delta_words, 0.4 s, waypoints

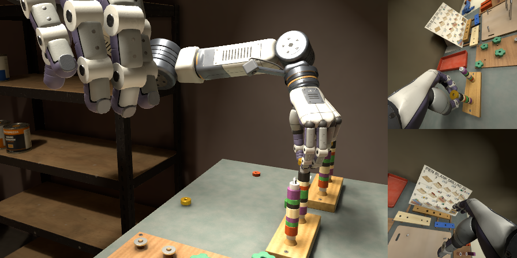R -73 32 257, 0 100 0, 69 0 -72, 96, tips 15 -12 123, 21 106 124, 4 106 125, -13 107 122, -28 104 102. L 212 235 664, 0 100 1, -18 -1 98, 18, tips 15 -31 124, 24 -63 125, 7 -63 125, -10 -41 58, -21 -40 52. Camera 387, 0 25 97, 100 0 0

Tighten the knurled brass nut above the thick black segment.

R left 1 down 1 tipaway 0 L away 1 cw 44 close 14t500488496i499506498m500506498r500500500l500500499
